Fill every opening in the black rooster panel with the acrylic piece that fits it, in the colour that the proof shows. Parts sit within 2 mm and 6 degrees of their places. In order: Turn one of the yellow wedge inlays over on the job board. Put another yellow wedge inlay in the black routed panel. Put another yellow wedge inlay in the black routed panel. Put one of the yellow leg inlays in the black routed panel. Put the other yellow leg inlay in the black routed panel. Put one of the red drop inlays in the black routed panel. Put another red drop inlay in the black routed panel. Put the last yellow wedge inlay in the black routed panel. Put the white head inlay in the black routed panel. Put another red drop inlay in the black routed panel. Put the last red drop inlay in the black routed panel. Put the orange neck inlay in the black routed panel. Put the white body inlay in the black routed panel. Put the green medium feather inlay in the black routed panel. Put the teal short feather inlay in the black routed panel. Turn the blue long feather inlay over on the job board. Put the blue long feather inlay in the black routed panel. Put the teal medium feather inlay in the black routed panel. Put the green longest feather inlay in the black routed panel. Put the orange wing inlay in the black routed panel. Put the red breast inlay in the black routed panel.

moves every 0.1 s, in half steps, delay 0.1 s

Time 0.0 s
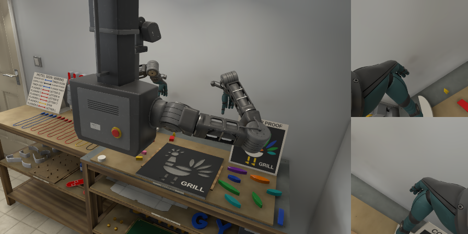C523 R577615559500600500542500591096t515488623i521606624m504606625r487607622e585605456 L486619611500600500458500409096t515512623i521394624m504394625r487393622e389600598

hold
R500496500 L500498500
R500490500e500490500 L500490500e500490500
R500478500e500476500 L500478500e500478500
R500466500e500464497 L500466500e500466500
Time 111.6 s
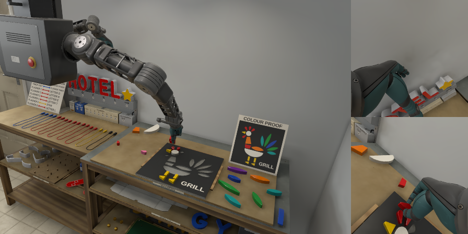C523 R509666556500600500524500597007t515529624i516558625m507545563r489543556e480555473 L390566654500600500458500409096t515512623i521394624m504394625r487393622e293546641

R514502488499482502500e490518490
R511500493502480501500
R512500491502480501500
R516502487500476500500
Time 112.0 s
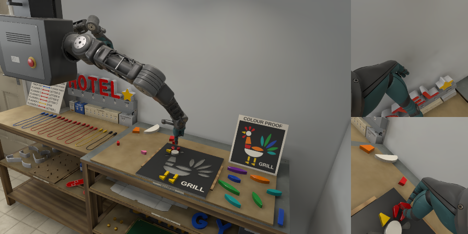C523 R512666554500600500511500599007t515529624i516558625m507545563r489543556e477562470 L390566654500600500458500409096t515512623i521394624m504394625r487393622e293547641

R533506478498456499500
R548512469500436500500
R543518471502438501500
R528520481500456500500t502510498i501492498
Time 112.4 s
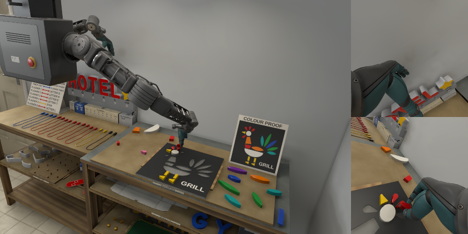C523 R520668548500600501475499597007t515529624i516558625m507545563r489543556e472576474 L390566654500600500458500409096t515512623i521394624m504394625r487393622e293547641

R513522490497476500500
R504522495
R500516500
R498510499
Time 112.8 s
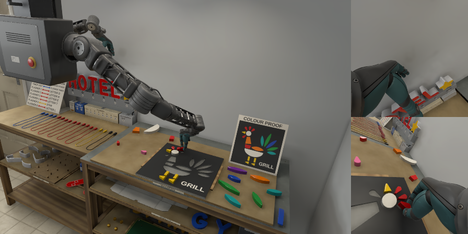C523 R522672547500600500465500594006t516531624i516559626m507545563r489543556e472581480 L390566654500600500458500409096t515512623i521394624m504394625r487393622e293547641

hold
R500502500
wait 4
Rt500508498i501490497
hold
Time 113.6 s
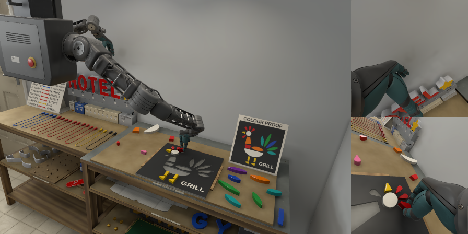C523 R522673547500600500466500594006t516531624i516559626m507545563r489543556e472581480 L390566654500600500458500409096t515512623i521394624m504394625r487393622e293547641

hold
R500502503503490502500
R501502506505480504500
R499502507505484504500
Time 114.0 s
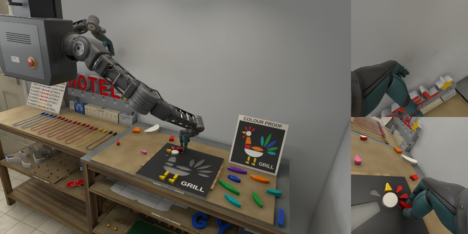C523 R522673547499600501462499592006t516530624i516558626m507544563r489543556e472583483 L390566654500600500458500409096t515512623i521394624m504394625r487393622e293547641

R499504504
R498508499
R498508499
R500508500
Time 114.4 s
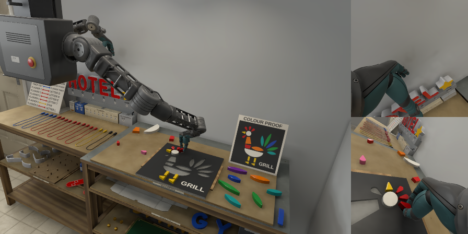C523 R522674548498600502457497590006t516530624i516558626m507544563r489543556e472584485 L390566654500600500458500409096t515512623i521394624m504394625r487393622e293547641

R500508500
hold
hold
hold
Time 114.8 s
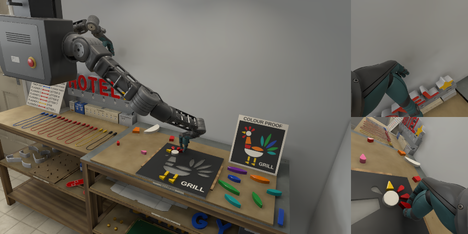C523 R522676548498600502457497590006t516530624i516558626m507544563r489543556e472585486 L390566654500600500458500409096t515512623i521394624m504394625r487393622e293547641

hold
hold
R500500500t500504499i501495498
R500502500500502500500t500499500i500499500
R500502500500500500500t500498500i500502500
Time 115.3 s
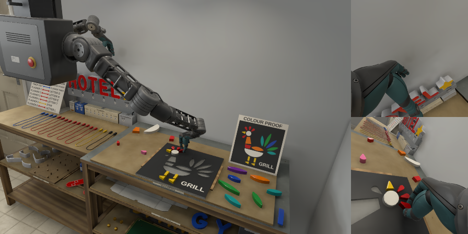C523 R522676548498600502458497591007t516529624i516559626m507544563r489543556e472585486 L390566654500600500458500409096t515512623i521394624m504394625r487393622e293547641

Rt500496500i499504500
R500496500t500494500i499510500m500500502r500499502
R500494500t500496500i500508500m500497504r500499505
R500488500t500501500i500504500m499499507r500499506e506486492
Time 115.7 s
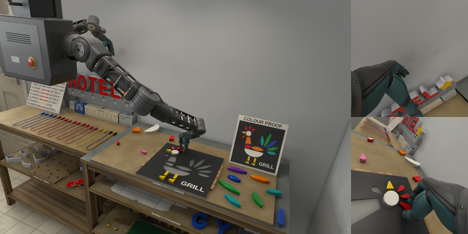C523 R522675548498600502457497590017t515524624i515567626m507544565r489542558e472584485 L390566654500600500458500409096t515512623i521394624m504394625r487393622e293547641

R499484502m499500504r501499506e507484488
R492476501500496500500m500501505r501499505
R480474502500490500500m500501505
R449474506500476500500r500499502
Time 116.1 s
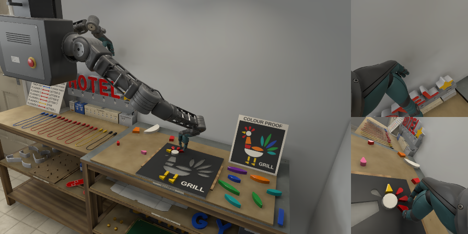C523 R520671548498600502454497589014t516526624i515568626m506543572r490541565e473581482 L390566654500600500458500409096t515512623i521394624m504394625r487393622e293547641

R417480511500460500500
R385490514500446500500m500500501r500500501
R370496517500440500500e504478482
R361500518500436500500
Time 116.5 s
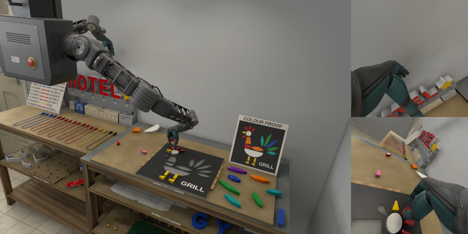C523 R499668551498600501427498568014t516526624i515568626m506544574r490540566e473576476 L390566654500600500458500409096t515512623i521394624m504394625r487393622e293547641

R361500518498436499500
R358500518500434500500
R358500518500434500500
R358500518500436500500
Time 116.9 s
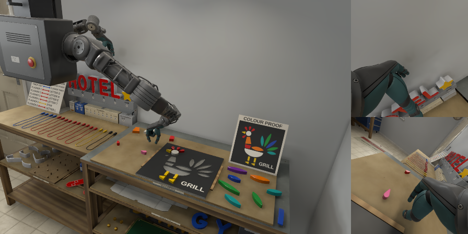C523 R470668554499600500404499528014t516526624i515568626m506544574r490540566e474577478 L390566654500600500458500409096t515512623i521394624m504394625r487393622e293547641

R358500518500436500500
R360500520500436500500
R363502519500436500500
R374504518500442500500
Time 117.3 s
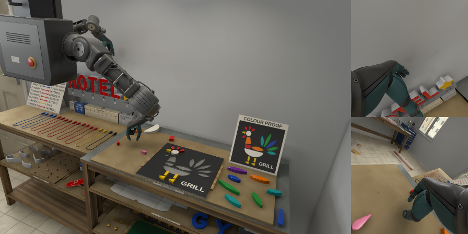C523 R442668558500600500401500483014t516526624i515568626m506544574r490540566e470586485 L390566654500600500458500409096t515512623i521394624m504394625r487393622e293547641

R393508513500450500500
R428512507500466500500
R461514505500482500500
R487514500
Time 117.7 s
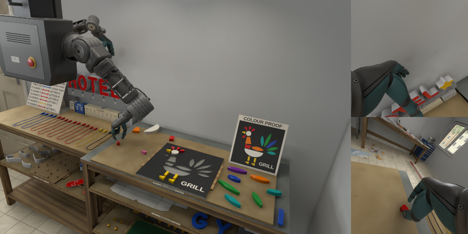C523 R425671560500600500409501459014t516526624i515568626m506544574r490540566e466595493 L390566654500600500458500409096t515512623i521394624m504394625r487393622e293547641

R497512500
R501508498
R500506500
hold
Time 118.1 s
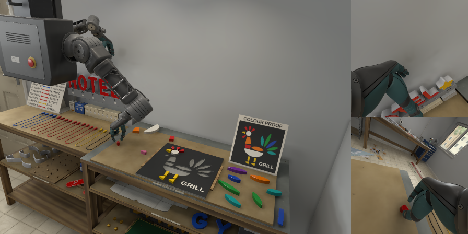C523 R425672560500600500409500458014t516526624i515568626m506544574r490540566e465596493 L390566654500600500458500409096t515512623i521394624m504394625r487393622e293547641

hold
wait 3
R502508501499502502500
R502516501499504502500
R502520501
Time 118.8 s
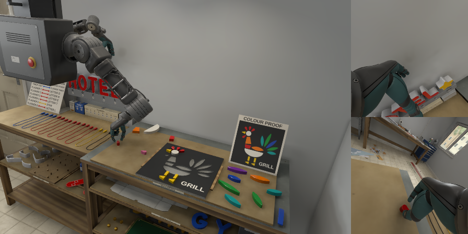C523 R425673560500600500409500459014t516526624i515568626m506544574r490540566e465596493 L390566654500600500458500409096t515512623i521394624m504394625r487393622e293547641

R500518500
R500514500
R500508500
hold
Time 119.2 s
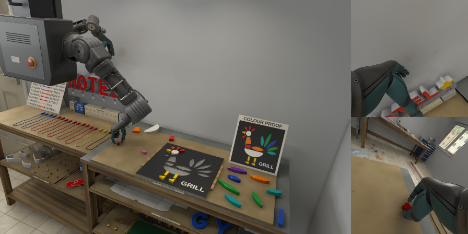C523 R425677560499600500408499460014t516526624i515568626m506544574r490540566e464597494 L390566654500600500458500409096t515512623i521394624m504394625r487393622e293547641

hold
hold
Rt499505500i500493500
hold
Rt500505500i501492499
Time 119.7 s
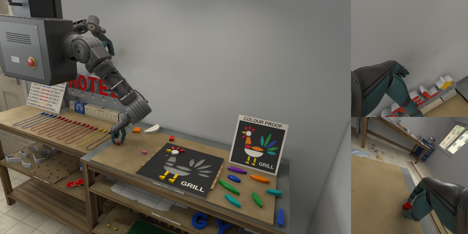C523 R425677560499600500408499460008t515530624i515563626m506544574r490540566e464597494 L390566654500600500458500409096t515512623i521394624m504394625r487393622e293547641

Rt500505500i501492499
Rt500501499i500497499
Rt501505498i501494498m500500499r500500499
Rt501510497i502490497m500500497r500500497
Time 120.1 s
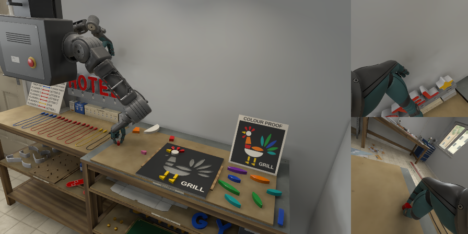C523 R425677560499600500408499460006t515530624i516560626m506544574r490540566e464597494 L390566654500600500458500409096t515512623i521394624m504394625r487393622e293547641

hold
Rm500500497r500500497
Ri501491497m500500497r500500497
R500494500m500500497r500500497
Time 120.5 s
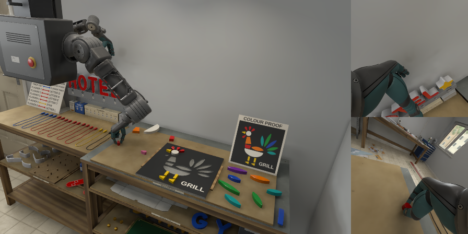C523 R425677560499600500408499460005t515531624i516559626m506544570r490540562e464597494 L390566654500600500458500409096t515512623i521394624m504394625r487393622e293547641

R500484500
R507470498500504500500m500500497r500500497
R519458495500512500500
R550456486500528500500
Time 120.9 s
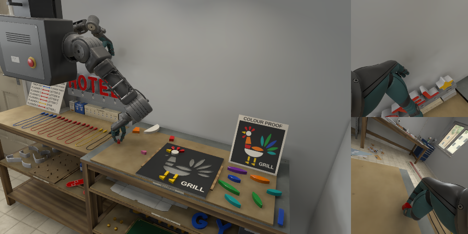C523 R427672560500600500407500463005t515531624i516559626m507544567r490540558e466594492 L390566654500600500458500409096t515512623i521394624m504394625r487393622e293547641

R588464472500548500500m500500497r500501498
R619476459500564500500
R634490455500574500500
R639498456500576500500m500501498r500501499
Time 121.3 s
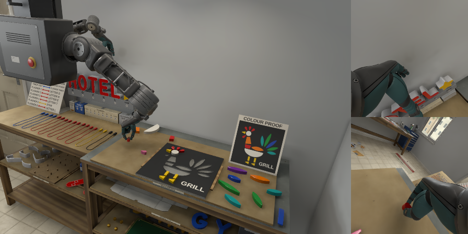C523 R448666553499600500400499503005t515531624i516559626m507544564r490541557e474577478 L390566654500600500458500409096t515512623i521394624m504394625r487393622e293547641

R640500455500576500500
R641500453501576498500
R638500454501578498500
R633504454500576500500
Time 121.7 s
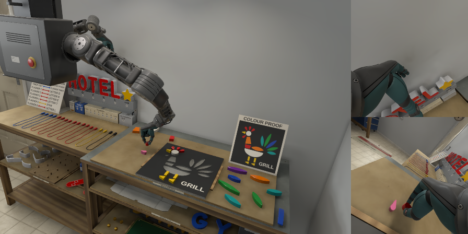C523 R473666545499600500413499548006t515531624i516559626m507545563r490542556e476564471 L390566654500600500458500409096t515512623i521394624m504394625r487393622e293547641

R626510456500572500500
R602518464500558500500e479520478
R564524477500538500500
R532526492500518500500
